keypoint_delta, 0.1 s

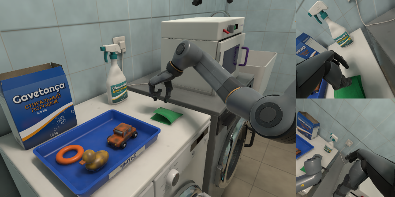R 219 -21 724, 0 100 0, -77 0 63, 96, tips 17 -13 122, 29 106 123, 6 107 125, -18 107 121. L 36 333 699, 0 100 0, 95 0 -30, 16, tips 17 -24 123, 26 -69 125, 6 -44 75, -13 -40 67. Camera 396, -2 43 90, 100 4 0

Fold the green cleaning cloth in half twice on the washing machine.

R500500500 L500484495505500496497500501t500500500i500500500m500500500r500500500
